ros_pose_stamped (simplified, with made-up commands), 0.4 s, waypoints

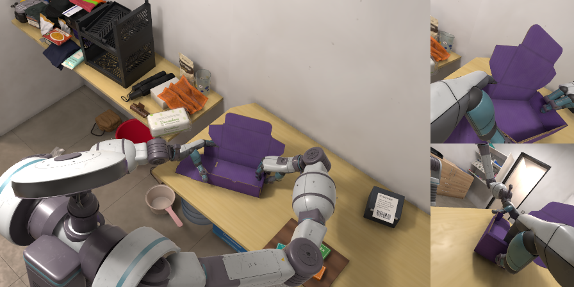R 733 -171 948, -5 30 -95, -26 92 31, 0, tips 22 42 152, 24 71 154, 9 55 83. L 687 25 942, 15 -85 -51, -97 -21 6, 119, tips 21 35 139, 30 -138 147, 6 -141 147. Base. Camera -294 -599 2486, 53 34 -77, 57 -82 3
right_pose: {position: {x: 0.7333, y: -0.1714, z: 0.9476}, orientation: {x: 0.132, y: -0.979, z: -0.156, w: 0.004}}
right_gripper: {position: 0.0004}
right_thumb: {thumb_x: 0.0224, thumb_y: 0.0422, thumb_z: 0.1522}
right_index: {index_x: 0.0243, index_y: 0.0714, index_z: 0.1536}
right_middle: {middle_x: 0.0088, middle_y: 0.0546, middle_z: 0.0829}
left_pose: {position: {x: 0.6870, y: 0.0248, z: 0.9422}, orientation: {x: 0.686, y: -0.532, z: 0.369, w: 0.331}}
left_gripper: {position: 0.1190}
left_thumb: {thumb_x: 0.0207, thumb_y: 0.0349, thumb_z: 0.1390}
left_index: {index_x: 0.0299, index_y: -0.1381, index_z: 0.1473}
left_middle: {middle_x: 0.0058, middle_y: -0.1414, middle_z: 0.1465}
base: {forward: 0.0000, left: 0.0000, turn_left: 0.000}

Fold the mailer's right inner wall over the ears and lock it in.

right_pose: {position: {x: 0.7334, y: -0.1721, z: 0.9506}, orientation: {x: 0.132, y: -0.969, z: -0.208, w: 0.012}}
right_gripper: {position: 0.0005}
right_thumb: {thumb_x: 0.0264, thumb_y: 0.0744, thumb_z: 0.1391}
right_index: {index_x: 0.0305, index_y: 0.0409, index_z: 0.1387}
right_middle: {middle_x: 0.0087, middle_y: 0.0545, middle_z: 0.0823}
left_pose: {position: {x: 0.6872, y: 0.0236, z: 0.9418}, orientation: {x: 0.687, y: -0.533, z: 0.368, w: 0.331}}
left_gripper: {position: 0.1186}
left_thumb: {thumb_x: 0.0211, thumb_y: 0.0350, thumb_z: 0.1386}
left_index: {index_x: 0.0301, index_y: -0.1373, index_z: 0.1476}
left_middle: {middle_x: 0.0058, middle_y: -0.1411, middle_z: 0.1466}
base: {forward: 0.0000, left: -0.0001, turn_left: 0.000}
